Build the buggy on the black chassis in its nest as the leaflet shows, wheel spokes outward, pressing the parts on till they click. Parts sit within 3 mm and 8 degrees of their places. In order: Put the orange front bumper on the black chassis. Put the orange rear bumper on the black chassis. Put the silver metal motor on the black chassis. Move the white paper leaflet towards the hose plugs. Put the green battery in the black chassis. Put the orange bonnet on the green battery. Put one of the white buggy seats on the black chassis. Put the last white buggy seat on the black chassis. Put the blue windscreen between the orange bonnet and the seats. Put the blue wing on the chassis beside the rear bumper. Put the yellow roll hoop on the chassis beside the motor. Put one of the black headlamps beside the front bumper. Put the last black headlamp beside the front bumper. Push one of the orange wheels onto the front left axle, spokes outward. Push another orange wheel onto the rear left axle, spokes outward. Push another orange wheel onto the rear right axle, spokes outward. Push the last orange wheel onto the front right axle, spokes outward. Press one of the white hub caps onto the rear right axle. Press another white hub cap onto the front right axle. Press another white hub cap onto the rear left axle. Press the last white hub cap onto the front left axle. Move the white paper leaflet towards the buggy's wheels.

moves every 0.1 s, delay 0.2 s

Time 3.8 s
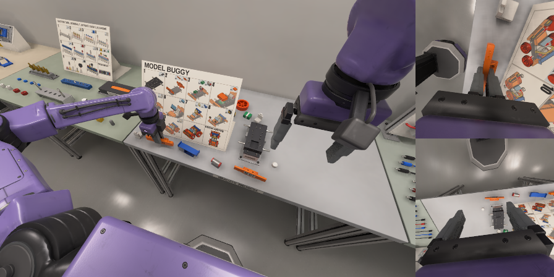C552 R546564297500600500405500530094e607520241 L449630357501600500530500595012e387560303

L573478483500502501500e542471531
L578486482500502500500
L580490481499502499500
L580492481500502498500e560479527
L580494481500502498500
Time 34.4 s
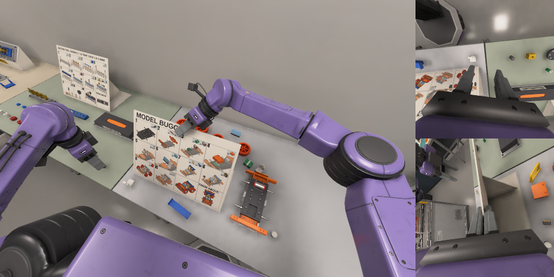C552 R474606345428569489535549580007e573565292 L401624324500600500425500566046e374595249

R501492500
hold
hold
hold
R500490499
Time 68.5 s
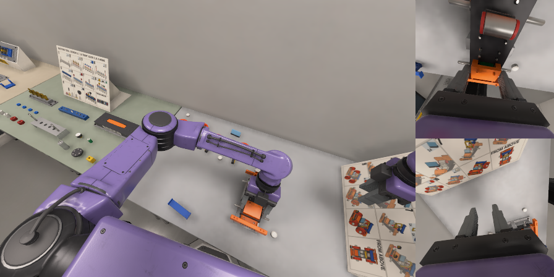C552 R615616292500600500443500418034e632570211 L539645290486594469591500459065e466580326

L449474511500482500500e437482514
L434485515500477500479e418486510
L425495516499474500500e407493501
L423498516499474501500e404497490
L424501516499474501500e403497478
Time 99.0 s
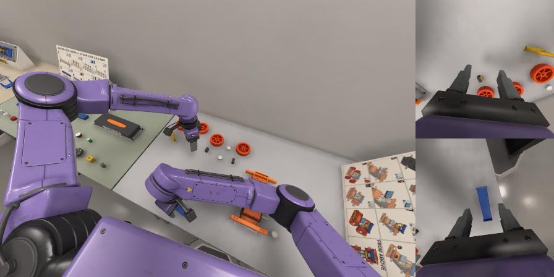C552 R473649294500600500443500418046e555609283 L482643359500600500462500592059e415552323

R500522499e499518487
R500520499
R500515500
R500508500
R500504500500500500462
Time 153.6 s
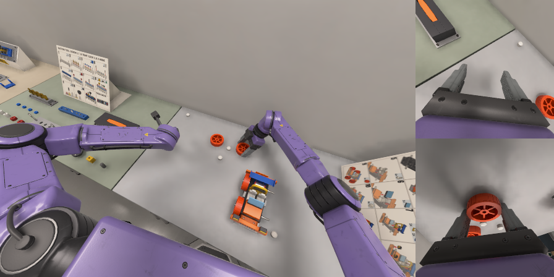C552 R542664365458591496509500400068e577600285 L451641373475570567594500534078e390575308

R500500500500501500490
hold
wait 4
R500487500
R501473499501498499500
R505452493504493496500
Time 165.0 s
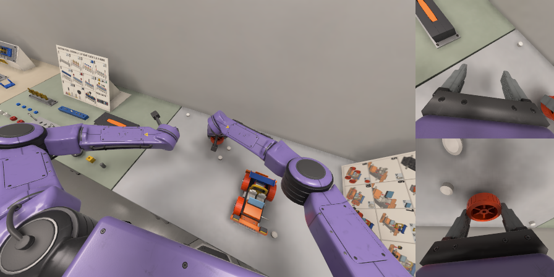C552 R513653381502591541400499506068e563583292 L451641373475570567594500534078e390575308

R532451444480523510500
R535459437478526512500
R536467432477528515500
R536472430477528517500
R537478429478529520500
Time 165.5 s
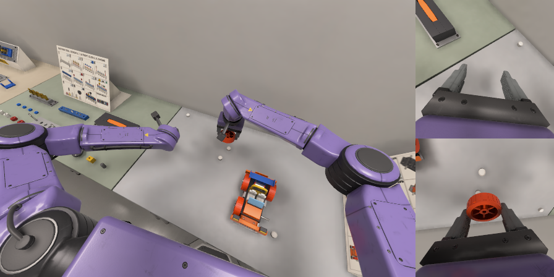C552 R525631359498599517408492538068e587572288 L451642373475570567594500534078e390575308

R537482429480530522500
R536488429482531524500e567531437
R536491430485531526500
R536497431488531528500
R536500432491531529500
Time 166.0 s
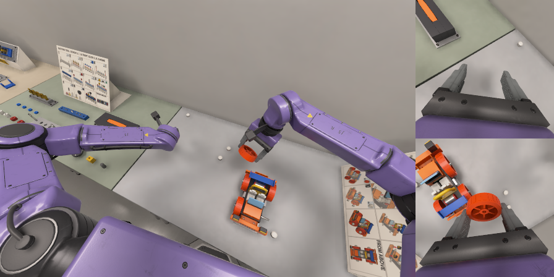C552 R543622325464593496444482581068e617581264 L451641373476570567594500534078e390575308

R535507434493530529500
R534512435496530529500
R533520438499529529500
R532526443502529528500
R530537451504527525500
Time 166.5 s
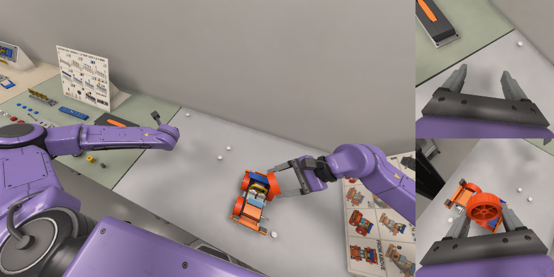C552 R558625296428568514496475597068e631578212 L451641373475570567594500534078e390575308

R528549459506525521500
R522561469505520515500e493505482
R512566480504514510500e502526500 Le500501499
R492552494502507505500e507531515
R475533505e507526523
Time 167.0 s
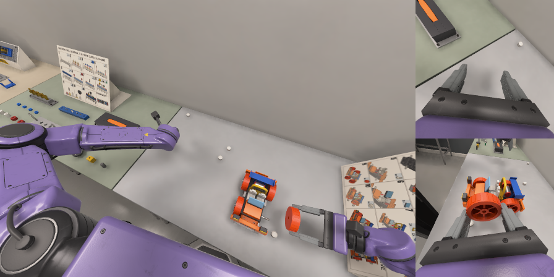C552 R569644279421543544535473590068e627568193 L451641373476570567594500534078e390575308

R468514512
R471504512
R483500507
R493499502
hold
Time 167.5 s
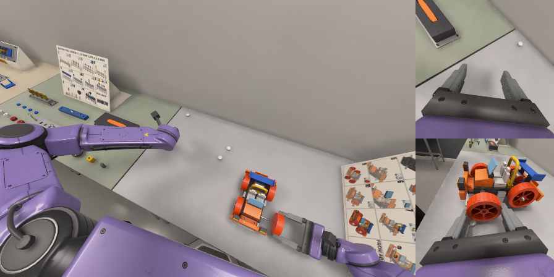C552 R559656281422540547539473588068e630576201 L451641372475570567594500534078e390575308

hold
hold
hold
hold
R500500500
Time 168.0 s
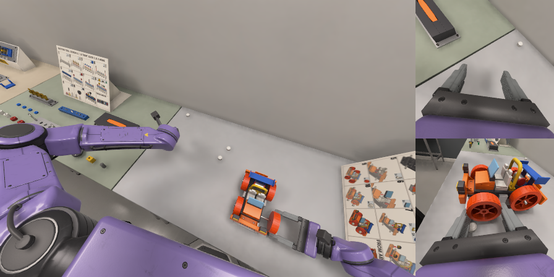C552 R558656282422540547540473588068e630576201 L451641373475570567594500534078e390575308

hold
hold
hold
R500500500e499501499
Re499501499
Re499501498
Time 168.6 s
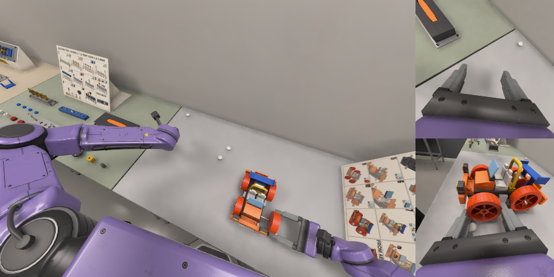C552 R558656282422540547540473588068e630576201 L451641373475570567594500534078e390575308

Re499500499
Re499500499
Re499500499
hold
hold
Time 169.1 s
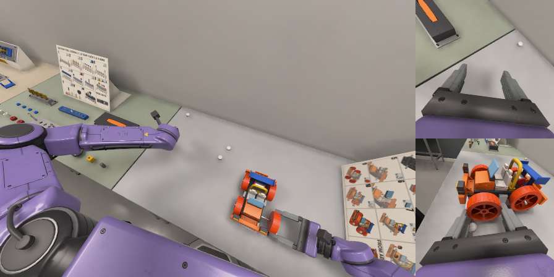C552 R558655282422540548540473588068e630576201 L451641373475570567594500534078e390575308

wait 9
R500499501502500499500
R500499501503500498500
R500499501504501498500
R500500500504501499500
R500500500504500499500
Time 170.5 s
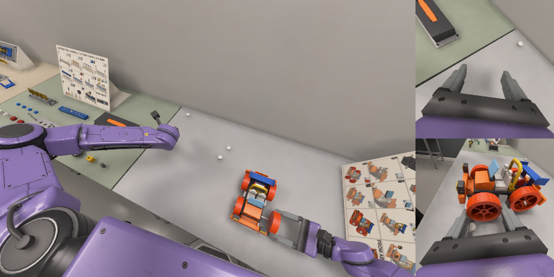C552 R558655282422541548539471587068e630576200 L451641373475570567594500534078e390575308

R501500500504500498500
R500500501503500498500
R500500500503500499500
R499499500503500499500
hold
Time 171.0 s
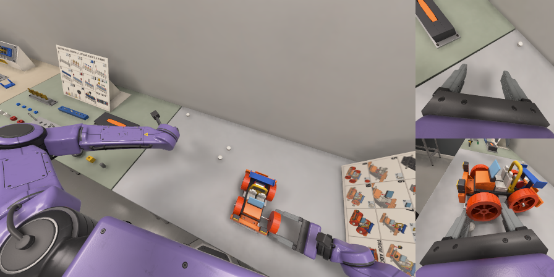C552 R558655282424540551539465585068e629577200 L451641373475570567594500534078e390575308

hold
R500500500
hold
R500500500501500500500
hold
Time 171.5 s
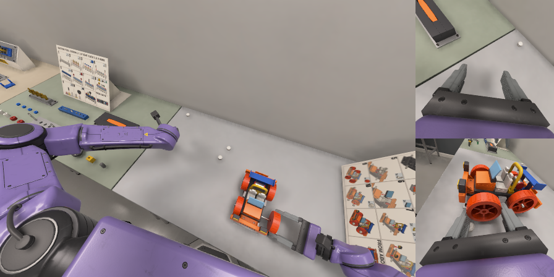C552 R558655282424539552538463584068e629577199 L451641373475570567594500534078e390575308

R500500500
hold
hold
hold
hold
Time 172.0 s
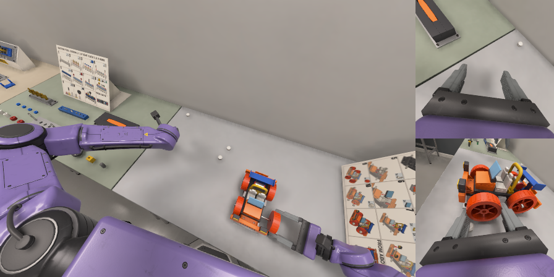C552 R558655282424539552538462584068e629577199 L451641373475570567594500534078e390575308

Re497502496
Re497505493
Re495508489
Re494510487
Re492513483
Re490516482
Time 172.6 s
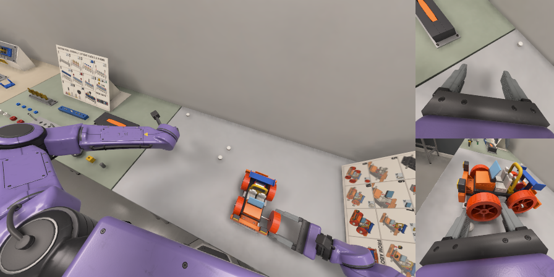C552 R558655282424539552538462584068e628580195 L451641373475570567594500534078e390575308

Re488519481
Re485521478
Re482524477
Re478527476
Re476528477
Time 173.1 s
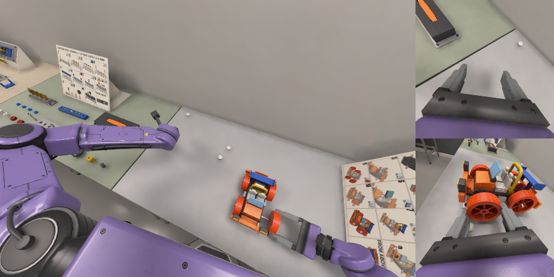C552 R558655282424539552538462584068e622588186 L451641373475570567594500534078e390575308

Re480522482
hold
hold
hold
R499500501
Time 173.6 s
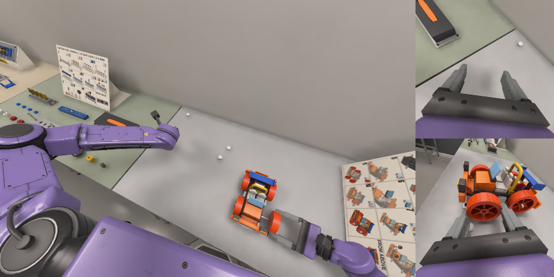C552 R558655282424539552538462584068e615596180 L451641373475570567594500534078e390575308

R498500501
R496499502
R495499502
R494499503501500499500
R493500503502500499500
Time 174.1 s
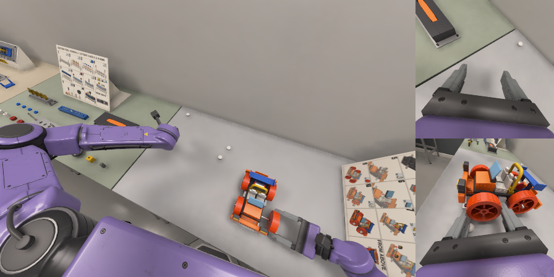C552 R557655283424539552538462584068e615596181 L451641373475570567594500534078e390575308

R492500504505500498500
R492500505508500497500
R492499505510500496500
R491499505510500495500
R492499504508500496500
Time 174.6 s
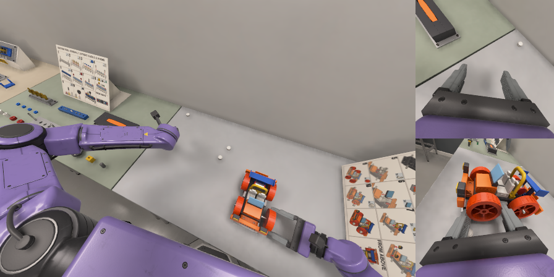C552 R554655284425538555537455581068e614599180 L451641373475570567594500534078e390575308

R492500504505500498500
R495500503
hold
R499500500
R500499500
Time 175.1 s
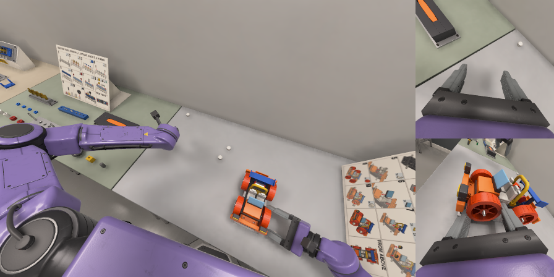C552 R551655286427535558535446577068e612602180 L451640373475570567594500534078e390575309

hold
hold
hold
R500500500500500500510
hold
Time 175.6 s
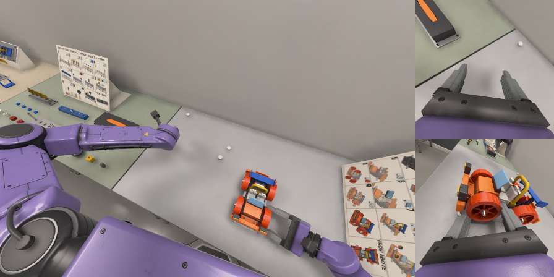C552 R551655286427536558535446577068e612602180 L451641373475570567594500534078e390575308

hold
hold
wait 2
R507500496493500503500
R514498492486500506500
R523487488482500508500
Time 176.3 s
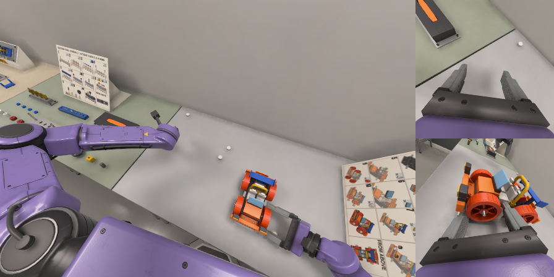C552 R551655286427536558535446577078e612601180 L451641373475570567594500534078e390575308

R525473488482500508500
R516454497486497502500
R502441510490492494480
R488441527492486485500
R482450539492482479500
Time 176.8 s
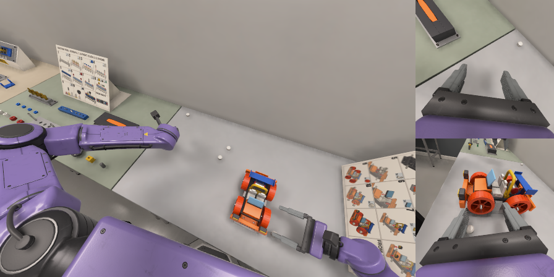C552 R560644283423543547537470588078e618588181 L451640373475570567594500534078e390575309

R481464546493479476500
R482475548494479474500e520431616
R480483550496478473500e499437613
R476488555499476471500
R475492561502473468500
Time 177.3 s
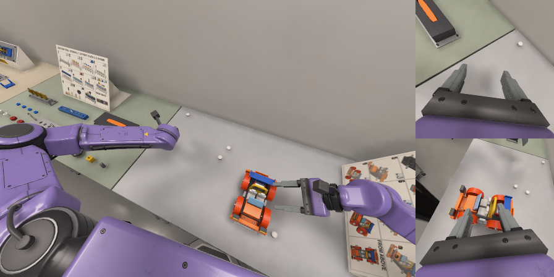C552 R553626300433572519500475597058e632562225 L451641372475570567594500535078e390575308

R475498568505472466500
R475503571508472465500
R476509573511472465500
R476513573515471467500
R477519573518472469500
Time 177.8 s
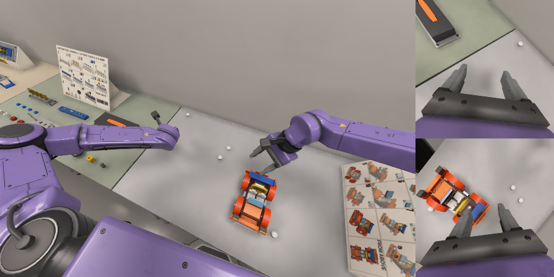C552 R541625332478597503445485583058e605543270 L451641372475570567594500535078e390575308

R478526572520473472500
R479535568520475475500
R481543560519478479500
R486548544516483485500
R493547528511489491500
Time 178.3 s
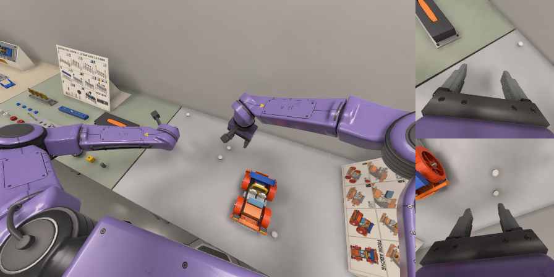C552 R531635360512596524416497554058e571549289 L451641373475570567594500535078e390575308

R498539513
R502529506503498499500
R503517502502499500500
hold
hold
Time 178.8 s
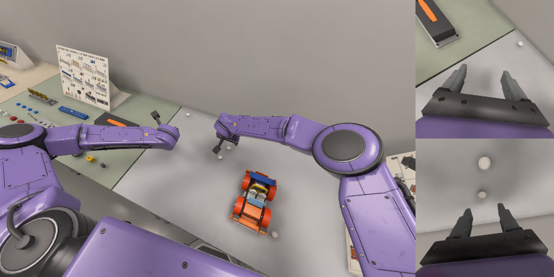C552 R527653370518591538410500543058e563561293 L451641373475570567594500534078e390575308

hold
R502505500500500500478
R502512500
R502519500
R501522500
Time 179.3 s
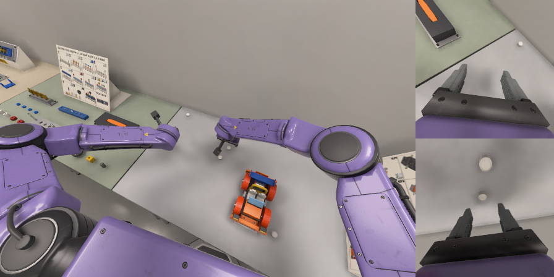C552 R528655370518591538409500542036e563562293 L451641373475570567594500534078e390575308

R500520500
R499516499
R500509500
R501504500500500500465
hold
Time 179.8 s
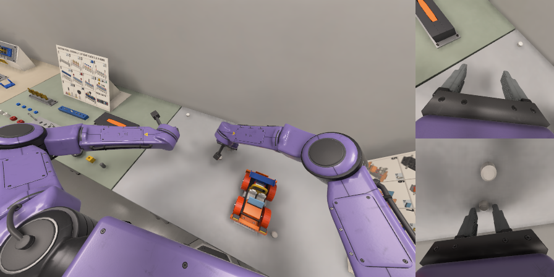C552 R528663370518591538409500542036e562568293 L451641373475570567594500534078e390575308

hold
hold
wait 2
R500488499
R501474498500501500500e503478498
R507455490495507500500e508465495
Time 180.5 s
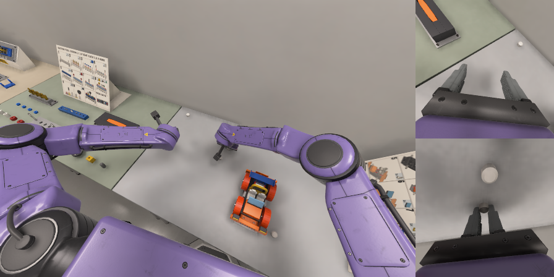C552 R528663370518591538409500542020e562567293 L451641373475570567594500534078e390575308

R515445479489515502500e514459492
R526442464480525505500
R534447451473534508500
R537457442469540513500
R536464438468543517500
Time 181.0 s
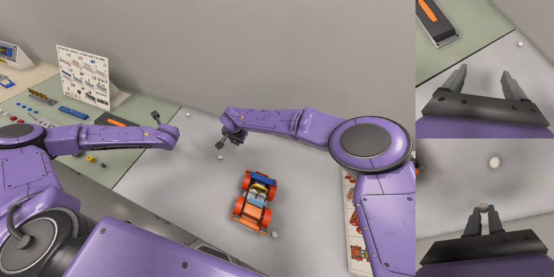C552 R536641359520597515423506564020e570551290 L451641373475570567594500534078e390575308

R535472438470544522500
R534477440472544525500
R533484442475544529500
R532489445479544532500e581517446
R531495447484544534500
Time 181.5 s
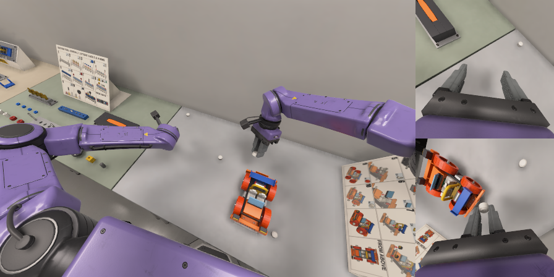C552 R551628332480594471473523593020e598548278 L451641373476570567594500534078e390575308

R531501450488544535500
R531511453493543536500
R531522457497542536500
R527539463501538532500
R522552471503532527500
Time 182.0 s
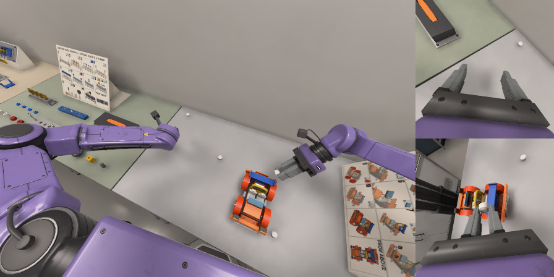C552 R565630311422562492520537591020e629564241 L451641373475570567594500534078e390575308

R513558482503522518500
R505556492502514510500
R495540501
R488522505
R489507505
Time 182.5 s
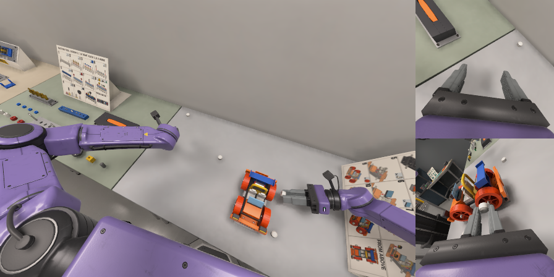C552 R570653303410537522538543582020e632578228 L451641373475570567594500534078e390575308

hold
R498500500
hold
hold
R499500501
R498499502
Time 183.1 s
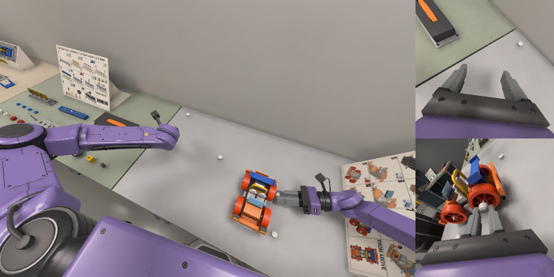C552 R567655304410538522538542582020e632579230 L451641373475570567594500534078e390575308

R497499503
R496500503e500503499
R494500503e499507501
R492501503e499507500
R491500503
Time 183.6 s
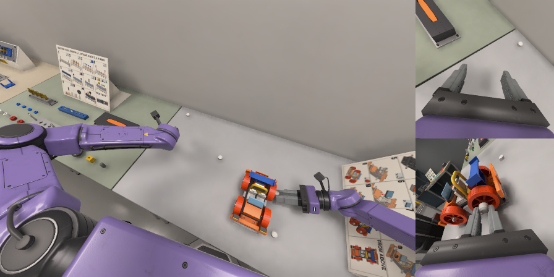C552 R566655305410538522538542582020e631580231 L451641373475570567594500534078e390575308

R491501503
R490501503
R489501503
hold
hold
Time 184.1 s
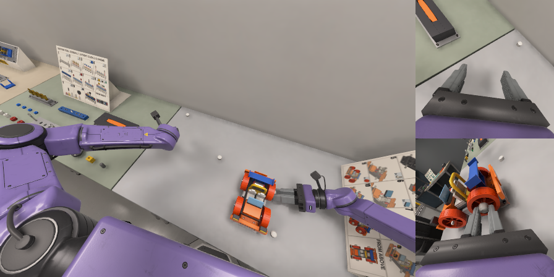C552 R564655306410538523539542582020e630581232 L451641373475570567594500534078e389575309

R493501501e500503499 L497501501
R497500500e500504497
R499500499 L497501501
R501500498 L499501501
hold
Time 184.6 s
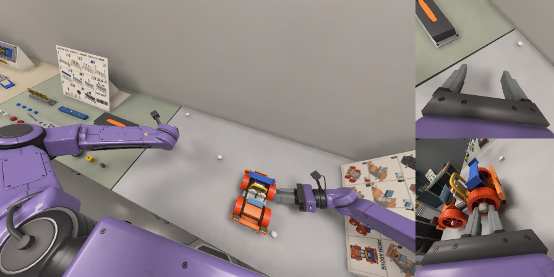C552 R564655306410538522538542582020e631582230 L451640373475570567594500534078e390575308

hold
hold
R501500499500500500510 L501499500
R501500499500500500507
hold
R500499500 L499500499
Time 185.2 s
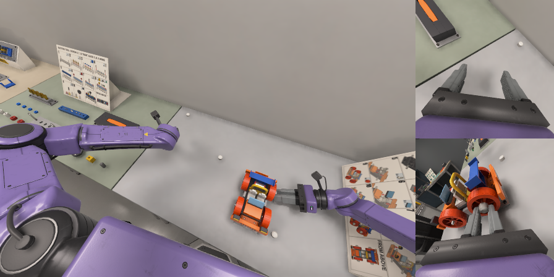C552 R565655305410538522538542582030e631582230 L451641373475570567594500534078e390575308

hold
hold
R499500500 L500500500
hold
hold
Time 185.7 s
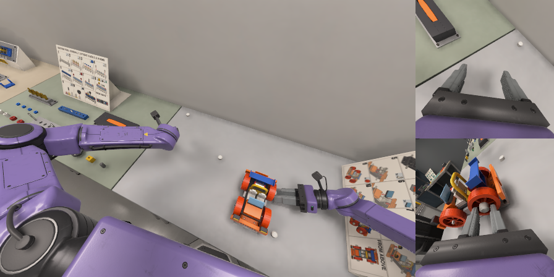C552 R565655305410538522538542582027e631582230 L451641373475570567594500534078e390575308

hold
R511500495
R521498490498500499500
R522488481485503497500
R514477475470507493500
R501473471457511489500
R492475471451515486508
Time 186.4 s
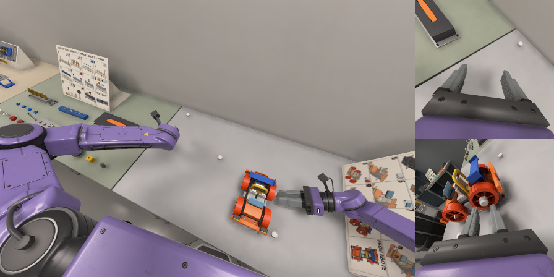C552 R571653301411542520541549577027e632578222 L451641372475570567594500534078e390575308

R486479471450519483500
R486482472450522481500
R486484472453525478500
R486486472455527476500
R485488473458530474500
